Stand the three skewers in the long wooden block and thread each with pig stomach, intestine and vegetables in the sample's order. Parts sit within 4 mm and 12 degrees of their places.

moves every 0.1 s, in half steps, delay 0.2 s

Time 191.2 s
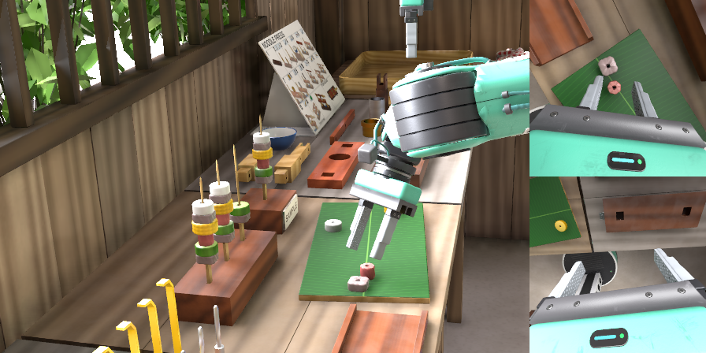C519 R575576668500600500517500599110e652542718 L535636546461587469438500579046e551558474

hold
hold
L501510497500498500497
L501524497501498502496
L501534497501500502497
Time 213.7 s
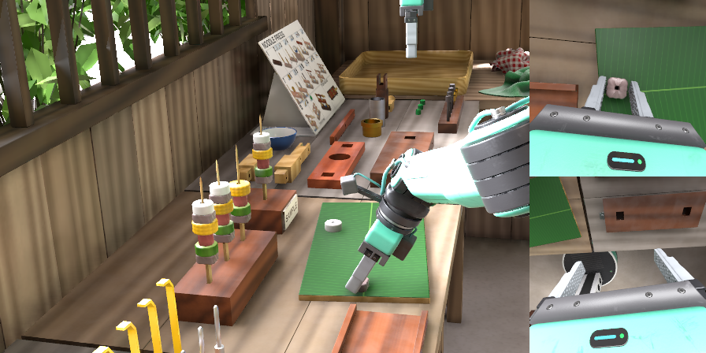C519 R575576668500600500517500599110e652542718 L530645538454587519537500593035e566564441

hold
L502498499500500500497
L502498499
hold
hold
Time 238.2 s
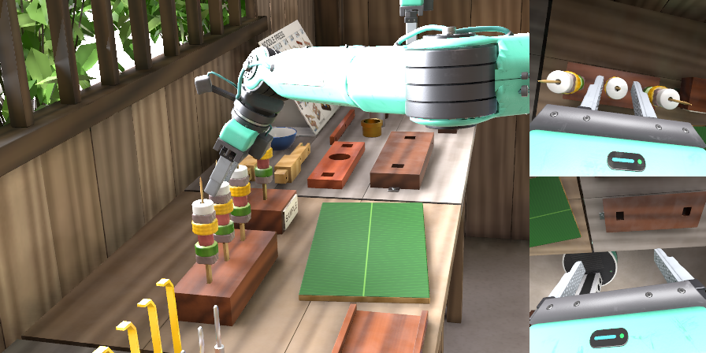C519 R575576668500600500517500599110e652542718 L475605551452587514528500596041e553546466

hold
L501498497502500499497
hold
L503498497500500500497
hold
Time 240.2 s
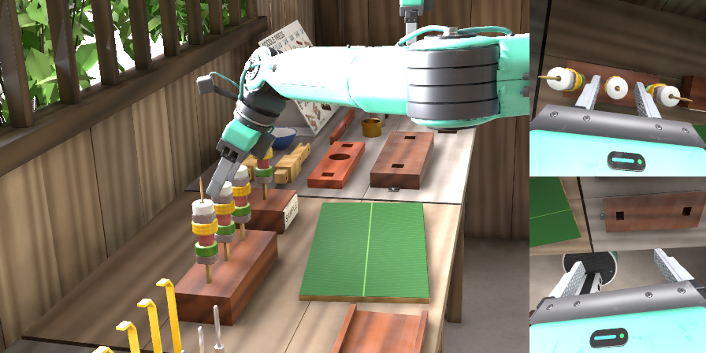C519 R575576668500600500517500599110e652542718 L476605551452587514528500596054e553547465

L518478492
L534458488
L554438483e516466462
L561432480e518460462
L555440481
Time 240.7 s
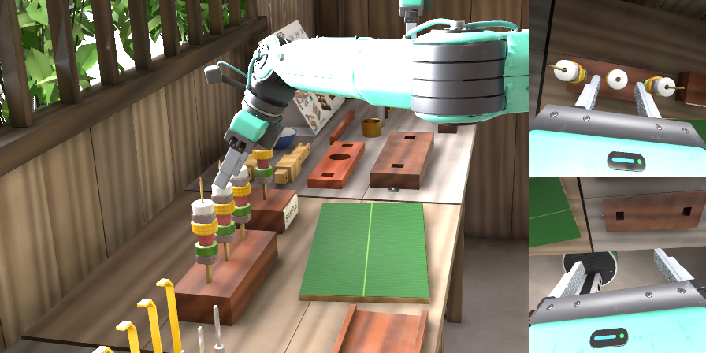C519 R575576668500600500517500599110e652542718 L481599550452587514528500596054e554544462

L538458488
L523474492
L511488495
hold
hold
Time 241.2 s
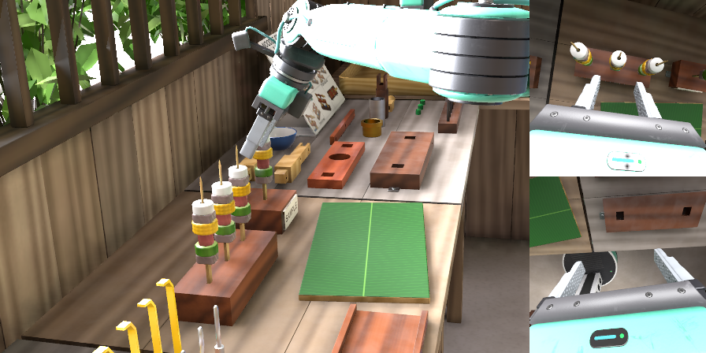C519 R575576668500600500517500599110e652542718 L491588547452587514528500596054e558537455

hold
hold
hold
hold
hold
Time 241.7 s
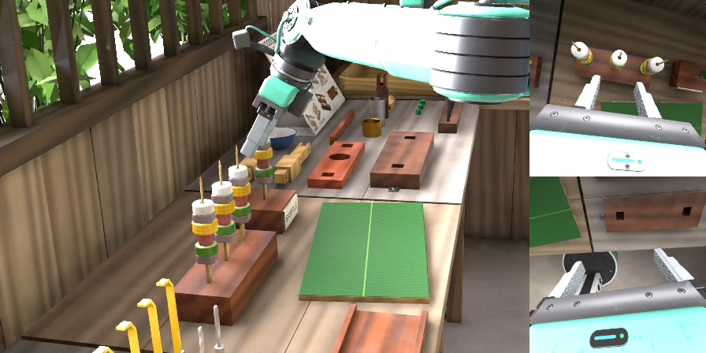C519 R575576668500600500517500599110e652542718 L491587546452587514528500596054e558537454

hold
hold
hold
hold
hold
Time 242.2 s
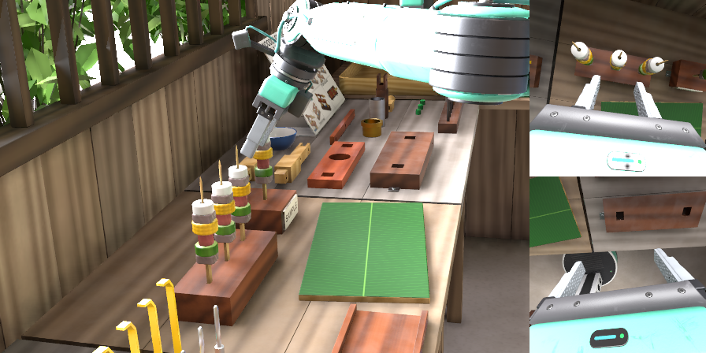C519 R575576668500600500517500599110e652542718 L491587546452587514528500596054e558537454

hold
hold
hold
hold
hold
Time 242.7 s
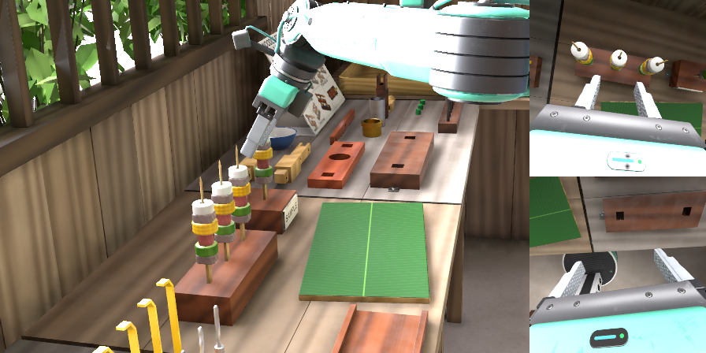C519 R575576668500600500517500599110e652542718 L491587546452587514528500596054e558537454

done
